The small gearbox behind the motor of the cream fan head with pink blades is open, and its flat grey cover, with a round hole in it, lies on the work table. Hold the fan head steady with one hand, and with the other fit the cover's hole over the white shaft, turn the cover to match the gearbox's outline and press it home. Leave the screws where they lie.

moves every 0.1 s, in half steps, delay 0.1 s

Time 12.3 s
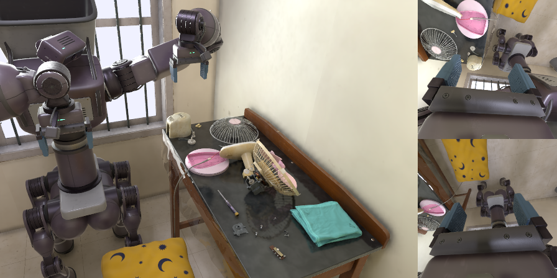C532 R417618420500600501408500461094e334586400 L489602508500600499408500461094e506589586

hold
R501512499501500501500e508532488 L501508496501500501500e514526485
R503532494e520586470 L504530493507498501500e532564461
R503552491504500501500e534626455 L504542490504500501500e533586457
R503550491e537626455 L503542491e518574475
R497524503499500499500e536596468 L497524506496500499500e501548499
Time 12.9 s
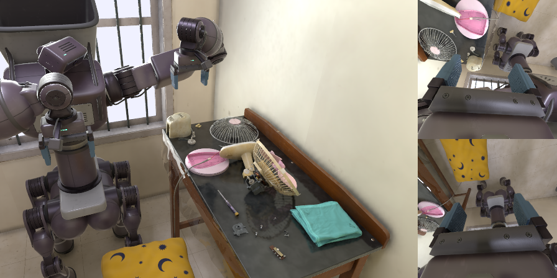C532 R418627419499600503408500461094e339607392 L490610506499600502408500461094e511602579

R495492514494500497500e529552487 L493504516494500497500
Re516520498 L496496513
R500498503
hold
hold
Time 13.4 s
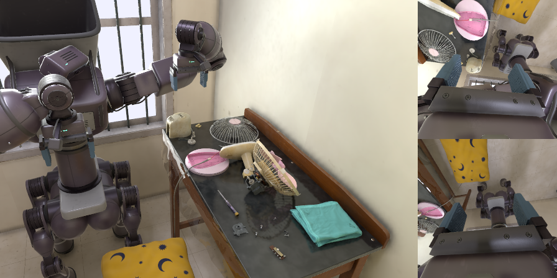C532 R417626420500600501408500461094e343614391 L489610508500600499408500461094e511605580

L500500500
L506506494499496499484
L517518483497488492500
L528532471494478486500
L536538462492472482500
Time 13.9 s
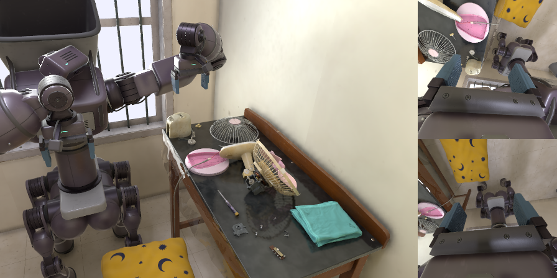C532 R417626420500600501408500461094e343614391 L492613505505600498411504454089e511605580

L540542458491468480500
L543544458491468480500
L543544458491468480500e501486490
L543544458491466480500
L541542459490466479500
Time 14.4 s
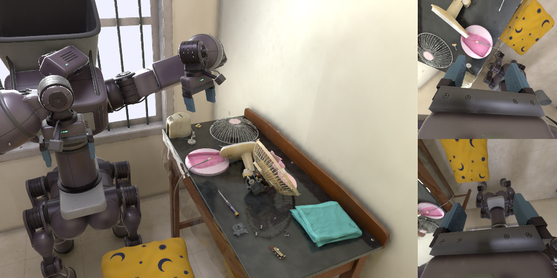C532 R417626420500600501408500461094e343614391 L502624495523597495429513431078e511603577

L541544459490468479500
L541542459490468479500e515502467
L541542459491466480500e517502461
L543542458491466480500
L541542459491468478500
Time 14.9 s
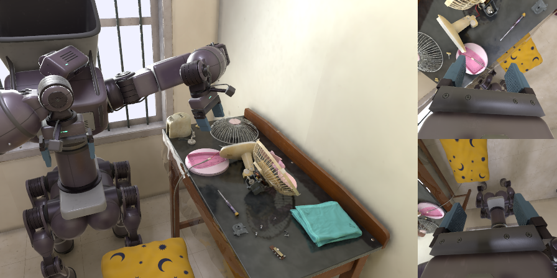C532 R417626420500600501408500461094e343614391 L513634484540591496455516412078e515602569

L540542461491468478500e516502451
L541544459491468480500
L543542461491468480500
L541542462491468480500
L539540462490468479500
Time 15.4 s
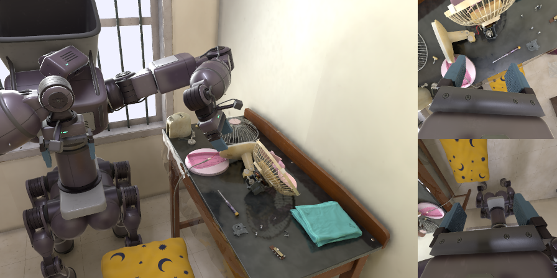C532 R417626420500600501408500461094e343614391 L523645474556583503484514402078e518602556

L540542464490468479500
L543546469492468479500
L548546479492468479500
L554550493491468480500
L560554507491470480500
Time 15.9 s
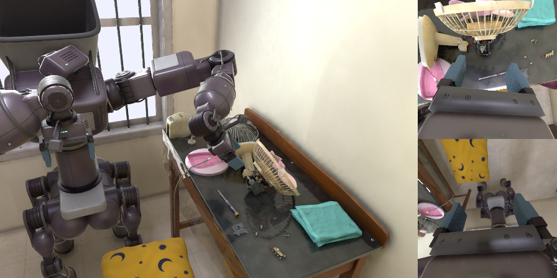C532 R417626420500600501408500461094e343614391 L535656468567573515514507401078e520602543

L558552517492472482500
L546540516494480486500e502498486
L530526512494486492500
hold
hold
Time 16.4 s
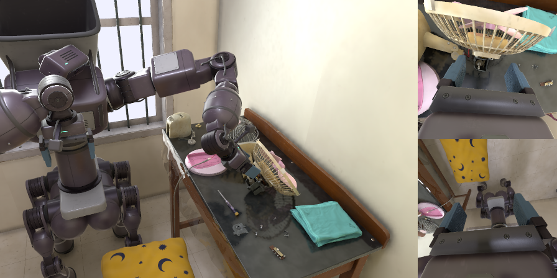C532 R417626421500600501408500461094e343613391 L545665471571567523531500405078e520602539

hold
L500500500
L501500501500500500494
L510510504501502499500
L519522507
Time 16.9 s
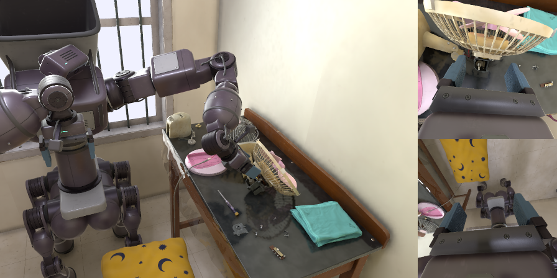C532 R417626420500600501408500461094e343614391 L546666471571567523531500405078e520602539

L526526511
L524524509
L521520509
L519520507
L514512505
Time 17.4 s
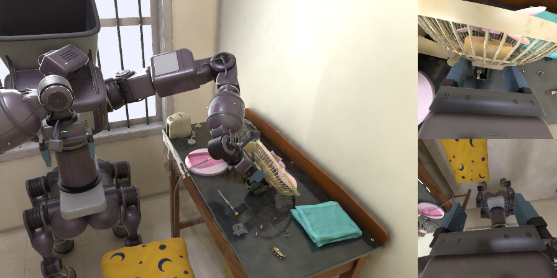C532 R417626420500600501408500461094e343614391 L551672473571566523530500405072e520603540

L509506503
hold
L500500500500500500460
L500500500500500500460
L500500500500500500460
hold
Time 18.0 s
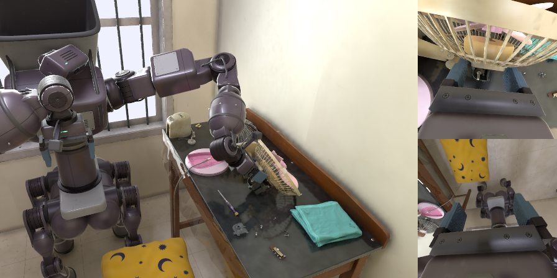C532 R417626420500600501408500461094e343614391 L552672474571567523530500405072e521603540

hold
L500500500500500500460
L501502501500500500490
L501504501500500500490
L501504501500500500490
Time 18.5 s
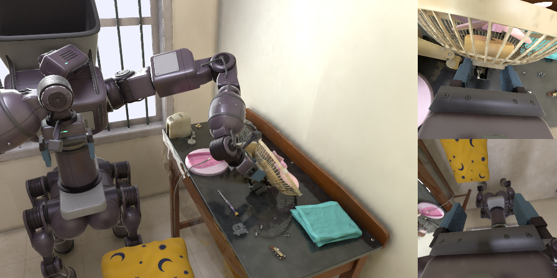C532 R417626420500600501408500461094e343614391 L552672473571566523530500405057e521603540

hold
hold
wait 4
L484502499501506501500
L466502498501514501500
L456500497500516500500
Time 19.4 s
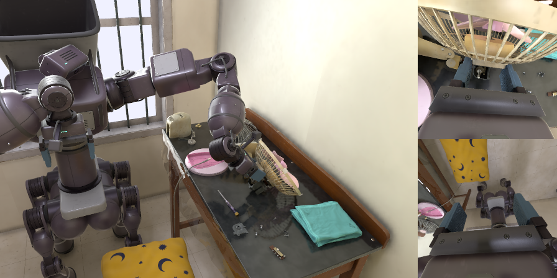C532 R417626420500600501408500461094e343614391 L550672473572566521528500404056e520603541

L457500495500516500460
L473500496500510500460
L490500499500504500460
hold
L500500500
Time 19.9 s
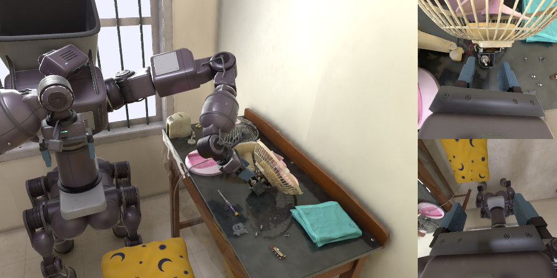C532 R417626420500600501408500461094e343614391 L543672473574566515519500402039e520603542

L500500500500500500469
hold
L500500500
L500502500500500500540
L508506500500494500540
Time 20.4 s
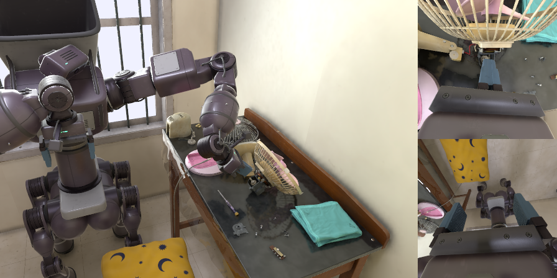C532 R417626420500600501408500461094e343614391 L543672473574566515519500402000e520603542

L518510498500488500540
L525512497501484499540
L525512497501484499540
L527512498500486497540
L525512499499488499540e499496477
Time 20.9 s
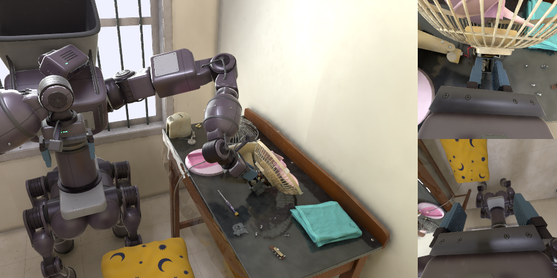C532 R417626420500600501408500461094e343614391 L548674472572565523530501405036e521603536

L527516504500492500540e498492482
L528518505500496500540e498494484
L526522508500500500534e498496490
L521520509
L513512507500500500500
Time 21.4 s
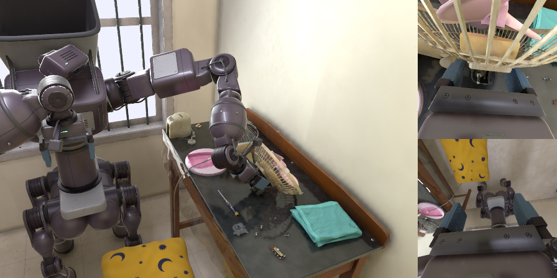C532 R417626420500600501408500461094e343613391 L555679473571565526534500406094e520602533

L506506503
hold
L500500500500500500460
L500500500500500500460
L500500500500500500460
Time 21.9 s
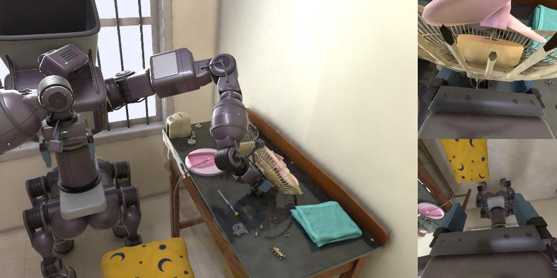C532 R417626420500600501408500461094e343613391 L556680474571565526535500406093e520602533

hold
L500500500500500500460
L500500500500500500490
L503504503500500500460
L502506504500500500490
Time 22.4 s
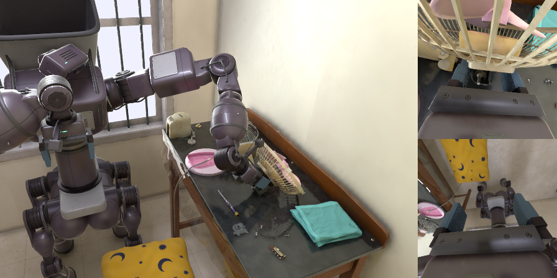C532 R417626420500600501408500461094e342614391 L555680473571565526534500406054e520602533

L503504503500498500490
L503504503499498501460
L503504503499500501490
L503504503500500500490
L504506504501498501462
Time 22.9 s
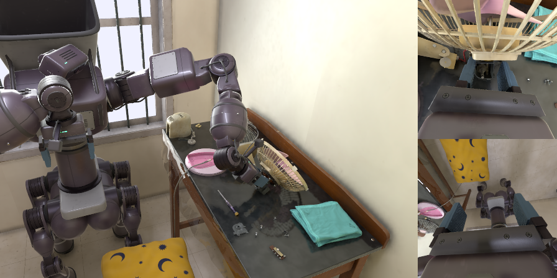C532 R417626420500600501408500461094e342613391 L555679474572565526534500406032e520602533

hold
hold
hold
L501502499
hold
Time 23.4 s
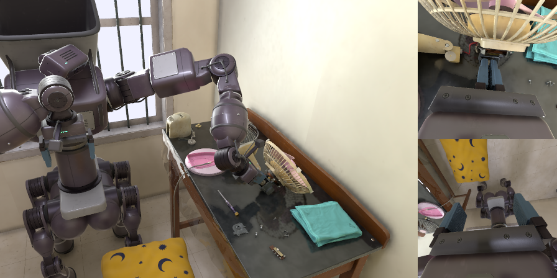C532 R417626420500600501408500461094e343613391 L556680474571565527535501406004e520602533

hold
hold
L499500499500502500540
L499500499499502499540
L500500500497500500540
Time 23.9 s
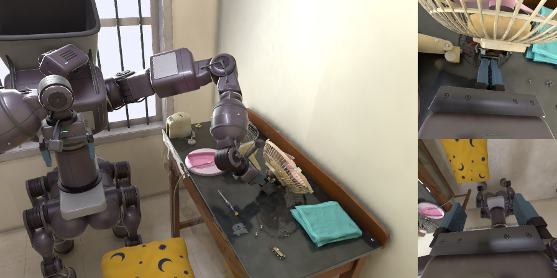C532 R417626420500600501408500461094e343613391 L556680474571565527535501406004e520602533

L501500499499500501540
L501500499500500500540
L500502500500500500538
L499502501500500500500
hold
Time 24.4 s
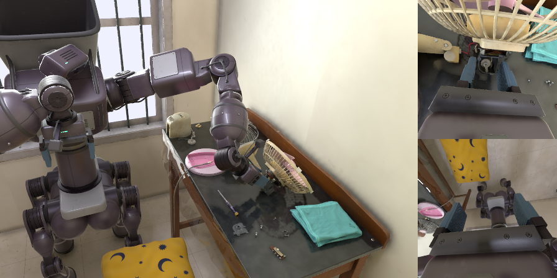C532 R417626420500600501408500461094e343613391 L556680474571565526535500406056e520602533

L500500500
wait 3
L499502499494494503500
L498504496490488507500
L497504494485484510500
L498506493482480513500
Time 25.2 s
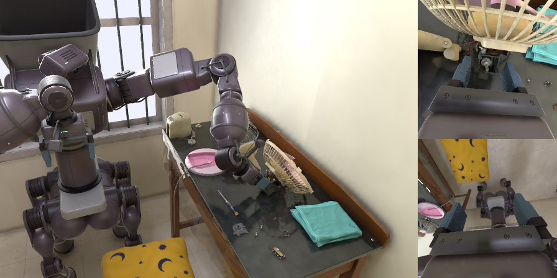C532 R417626420500600501408500461094e343613391 L555681473568569527540497408060e520602533

L497506494479478513500
L500508494482480513500
L506514500487488507500
L513522504493494504500
L516526507
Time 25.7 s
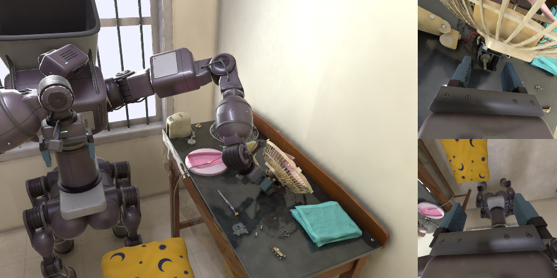C532 R417626420500600501408500461094e343613391 L556683472557578526553489416060e520602533

L516522507
L510514504
hold
L500500500
L499500501500500500460
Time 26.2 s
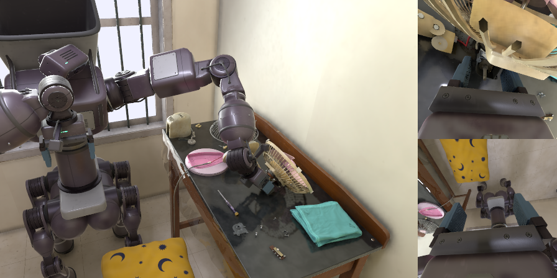C532 R417626420500600501408500461094e343613391 L558687473556579526554489416060e520603532

L500500500500500500460
L500500500500500500460
L500500500500500500460
L500500500500500500490
L500500500500500500490
L500500500500500500490
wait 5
L477498498500508500500
